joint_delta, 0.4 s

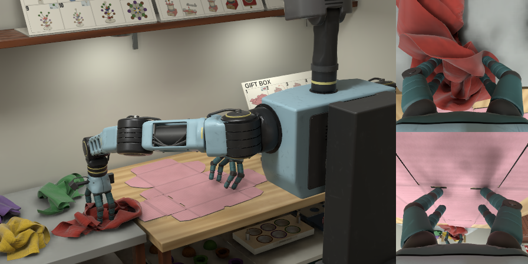R joints 80 17 -106 58 -65 55 24, 566 -32 25, -1 42 -91, -99 -10 -4, 65, tips 19 -41 131, 19 40 131, -19 41 131, -19 -41 131. L joints 84 44 -112 50 -77 64 4, 583 411 25, 6 1 -100, 100 -1 6, 70, tips 19 43 131, 19 -43 132, -19 -43 131, -19 43 131. Torso joints 738. Base. Camera -972 952 827, 82 -47 -32, -51 -86 -3

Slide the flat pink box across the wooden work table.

R495507500498508511509506t500500500i500506500m500501500r500499500 L493502502500502486498499t500500500i500501500m500500500r500500500 B500500500
